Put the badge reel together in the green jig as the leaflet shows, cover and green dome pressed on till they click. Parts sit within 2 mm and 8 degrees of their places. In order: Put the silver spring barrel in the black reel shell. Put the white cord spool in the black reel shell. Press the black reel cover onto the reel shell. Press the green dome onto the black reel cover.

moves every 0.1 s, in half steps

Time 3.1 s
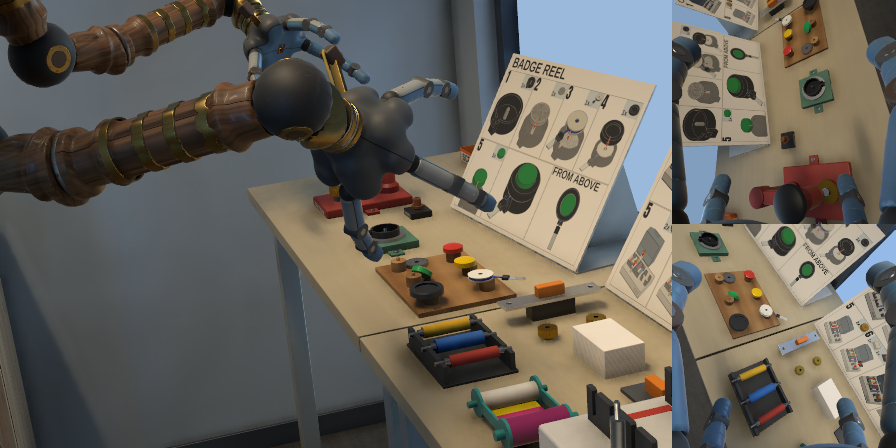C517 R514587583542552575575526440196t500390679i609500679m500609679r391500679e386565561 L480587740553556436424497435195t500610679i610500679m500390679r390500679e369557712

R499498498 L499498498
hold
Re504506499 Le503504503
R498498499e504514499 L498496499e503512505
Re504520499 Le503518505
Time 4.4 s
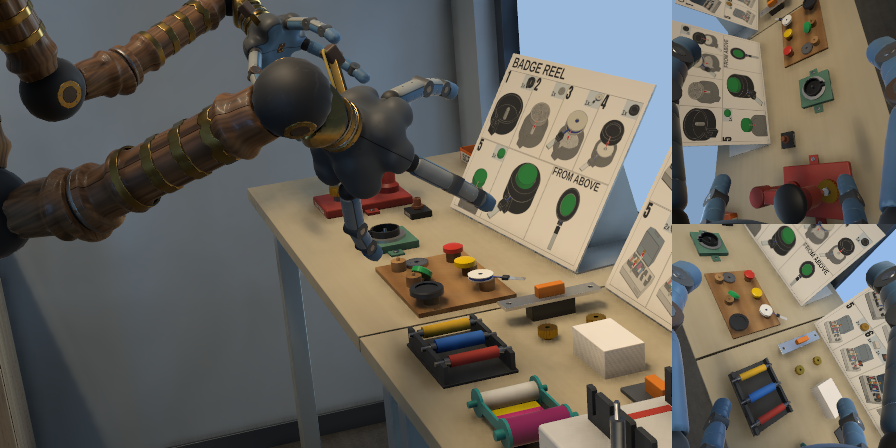C517 R514587583542552575575526440196t500390679i609500679m500609679r391500679e390581560 L480587740553556436424497435195t500610679i610500679m500390679r390500679e370572714

Re518540497 Le507534512
Re518540497 Le507534512
Re518538495 Le507532512
Re516534494 Le507528512
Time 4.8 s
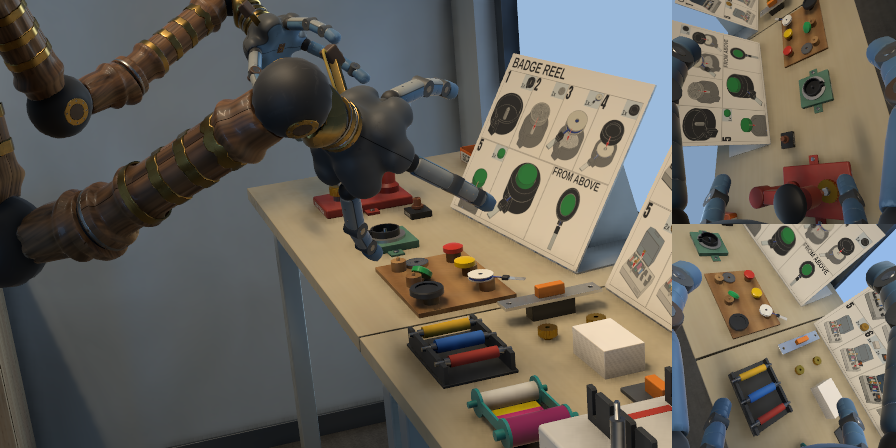C517 R514587583542552575575526440196t500390679i609500679m500609679r391500679e393590559 L480587740552556436424497435195t500610679i610500679m500390679r390500679e371580716

Re516528496 L498500499e506522510
R498500499e513522498 Le506518508
Re509516498
hold
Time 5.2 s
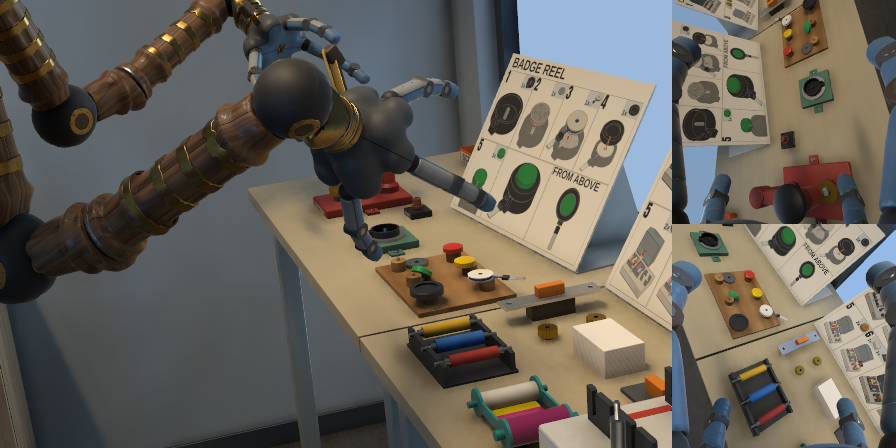C517 R514587583542552575575526440196t500390679i609500679m500609679r391500679e395595558 L480587740552556436424497435195t500610679i610500679m500390679r390500679e372584718

hold
hold
hold
R496502513498502501500t500504500i496500500m500496500r504500500 L496496501
R495504532495506503500t500510500i490500500m500490500r510500500 L494494507
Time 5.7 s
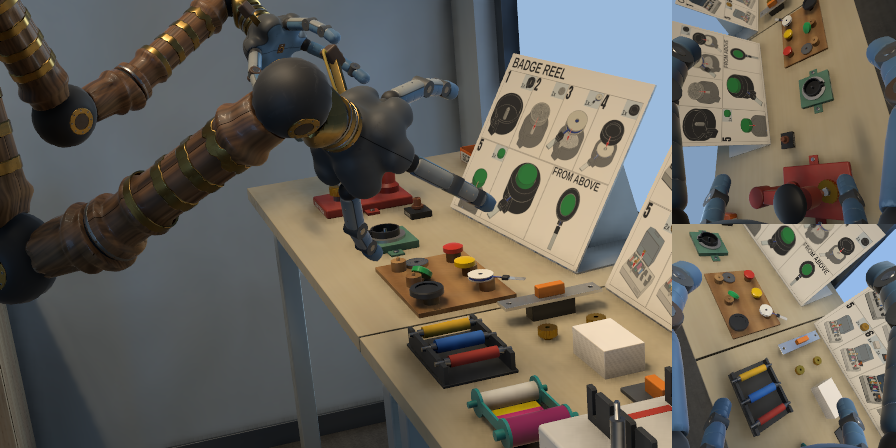C517 R514587584542552574575526439196t500391679i608500679m500608679r392500679e394595559 L480587740552556436424497435195t500610679i610500679m500390679r390500679e372584718

R491506554493510504500t500511500i489500500m500488500r511500500 L490492512
R489510570491512504500t500509500i489500500m500489500r511500500 L487488515
R489514584489512503500t500506500i489500500m500489500r511500500 L485486517
R487518590491512504500t500505500i489500500m500489500r511500500 L484486518
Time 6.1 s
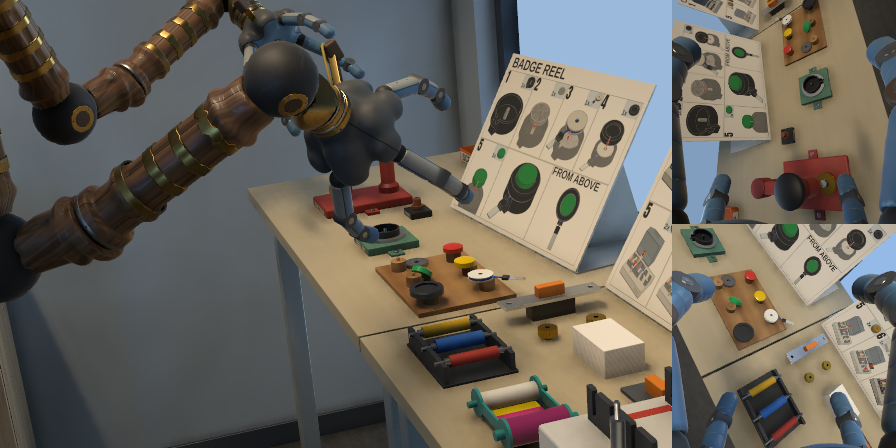C517 R513589596545558568570525433172t500403679i596500679m500595679r404500679e388595561 L478585743553556436424497435195t500610679i610500679m500390679r390500679e372583720

R486520592491512504500t500506500i489500500m500489500r511500500 L486486519
R486524594491512504500t500507500i489500500m500489500r511500500 L487486517
R488526594491512504500t500508500i489500500m500489500r511500500 L485486517
R486530592491512504500t500508500i489500500m500489500r511500500 L484486518e493494523
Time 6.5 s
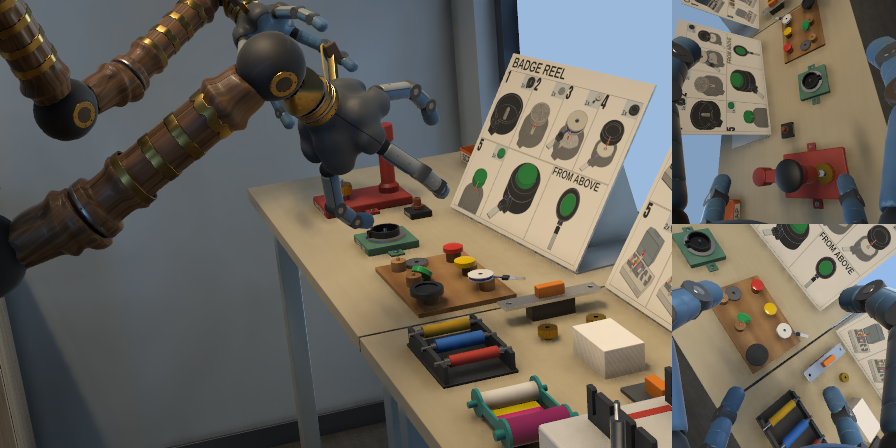C517 R511595617549564559562522425151t500411679i582500679m500582679r418500679e383595563 L475583748553556436424497435195t500610679i610500679m500390679r390500679e372582722

R487534590491514502500t500509500i490500500m500490500r510500500 L484484518e488494528
R488536588491514502500t500509500i496500500m500496500r504500500 L484484518e490492526
R488540586491512502500t500509500i496500500m500496500r504500500 L485486517e492490523
R487546582491512502500t500509500 L487486517e492488523
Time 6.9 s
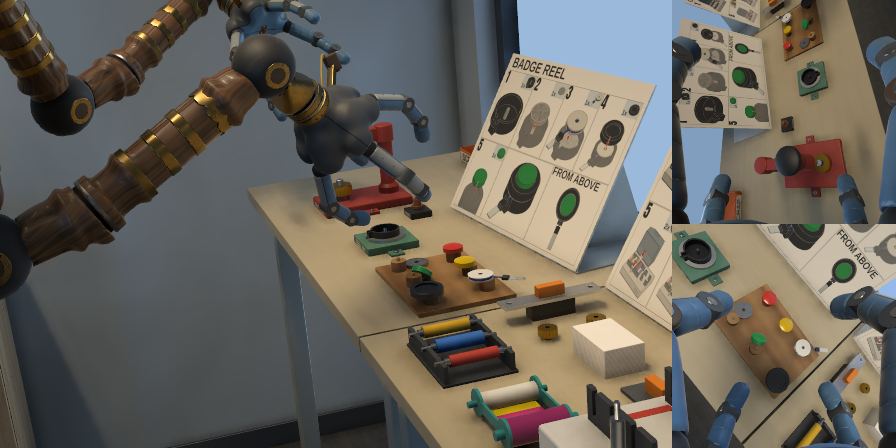C517 R508604640553570548553517417128t500424679i572500679m500572679r428500679e385596564 L471579753553556436424497435195t500610679i610500679m500390679r390500679e369581727

R490544572494514500500t500503500i488500499m500488499r512500499 L487486515e492490521
R491540560494514500500i499500500m500499500r501500500 L488488511e491490518
R492532541494510500500t500503499i497500499m500497499r503500499 L492490508e491492516
R495522526494508500500t500502500i505500500m500505500r495500500 L495492505e492494514
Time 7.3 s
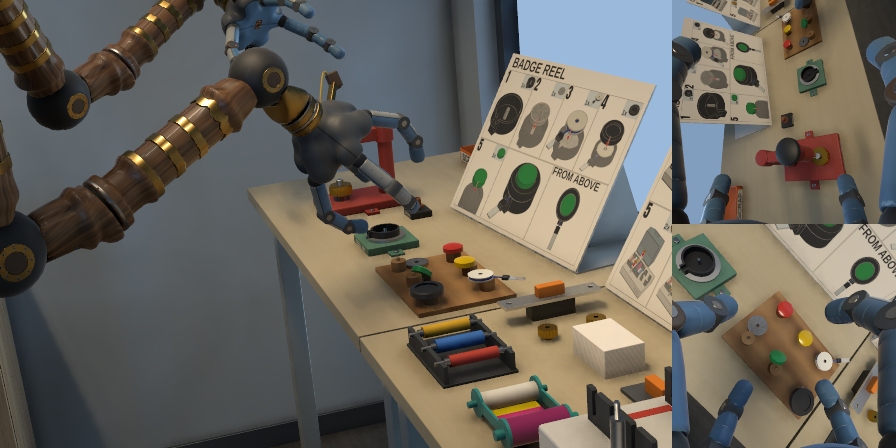C517 R507613653556573538544512411119t500428679i567500679m500566679r433500679e389595566 L469577756553556436424497435195t500610679i610500679m500390679r390500679e367579731

R497512512t500502500r497500500 L496496501
hold
hold
hold
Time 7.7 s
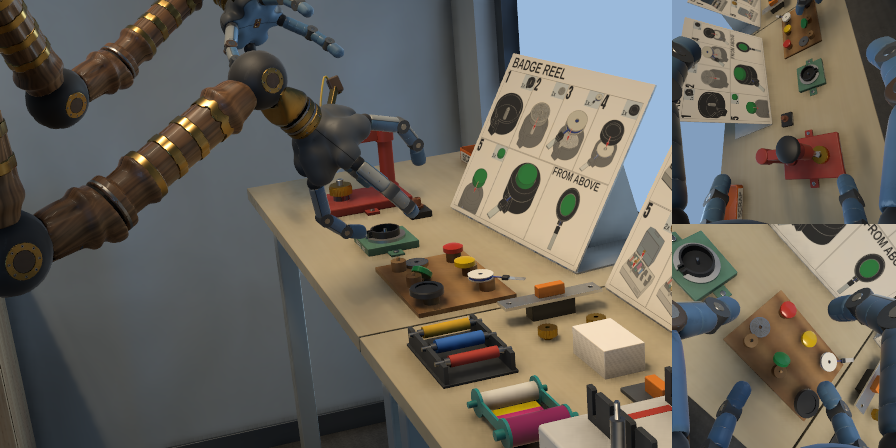C517 R507614655557574536543511410120t500430679i570500679m500569679r431500679e390596566 L469577757552556436424497435195t500610679i610500679m500390679r390500679e366579732

hold
hold
R499498496 L497496495
hold
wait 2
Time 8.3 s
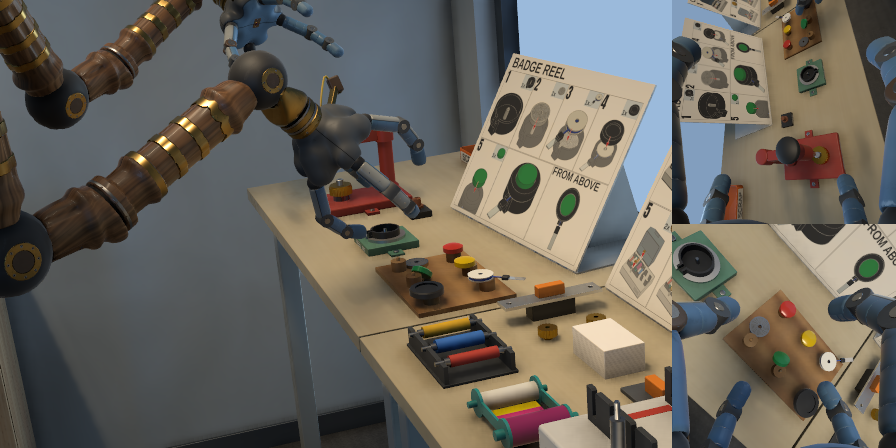C517 R507614655557574536543511410120t500430679i570500679m500569679r431500679e390596566 L469577757552556436424497435195t500610679i610500679m500390679r390500679e366579732

R502502501493494502500t500506500i494500500m500494500r506500500
R505504504483488508500t500511500i489500500m500489500r511500500
R510508507478484512500t500512500i488500500m500488500r512500500
R513512512475480514500t500512500i488500500m500488500r512500500
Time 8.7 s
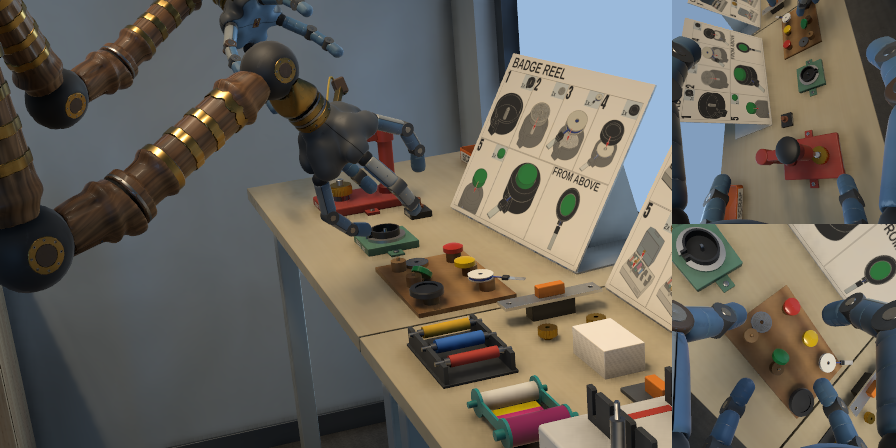C517 R508616656551580532549504413101t500440679i561500679m500561679r440500679e398595568 L469577757553556436424497435195t500610679i610500679m500390679r390500679e366579732

R517514513473478513500t500513500i488500500m500488500r512500500
R517516515475476516500t500513500i488500500m500488500r512500500
R517518515474476518500t500513500i488500500m500488500r512500500
R517518513476476518500t500513500i488500500m500488500r512500500
